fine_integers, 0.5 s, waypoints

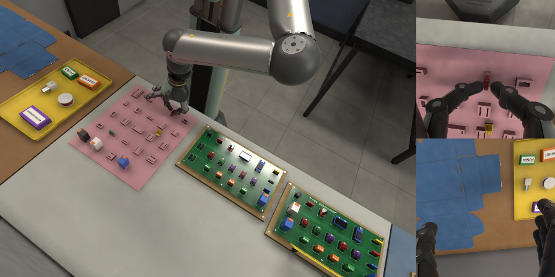R 536 -449 333, 0 0 -100, 0 100 0, 126, tips 0 -75 145, 23 74 147, 0 74 147, -23 74 147. L 353 139 33, 1 -9 -100, -5 99 -9, 8, tips 0 16 144, 23 -102 130, 0 -10 144, -23 -101 131. Base. Camera 795 484 728, -51 -21 -84, -56 82 13
53610,-44859,33293,3,-31398,-23,12610,0,-7531,14509,2303,7364,14674,0,7364,14674,-2303,7364,14674,35342,13918,3345,-822,31347,-1381,811,0,1552,14368,2303,-10170,13007,0,-1028,14409,-2303,-10103,13063,0,0,0

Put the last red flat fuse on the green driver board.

53601,-44871,33285,1,-31400,-23,12610,0,-7528,14510,2303,7360,14675,0,7360,14675,-2303,7360,14675,35334,13913,2298,-823,31339,-1381,1498,0,1706,14532,2303,-10329,12843,0,-1548,14693,-2303,-10310,12887,-5,-1,-3
